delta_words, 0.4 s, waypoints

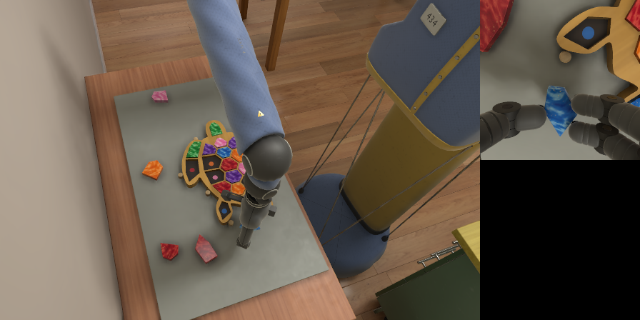R 97 888 356, 1 100 3, 35 -3 94, 23, tips 0 -25 159, 15 20 160, -15 20 160. Camera 1813, 6 84 53, 100 -8 0

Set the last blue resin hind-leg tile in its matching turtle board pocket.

R left 39 down 1 away 31 cw 45 close 15t500504498i500497498m500497498
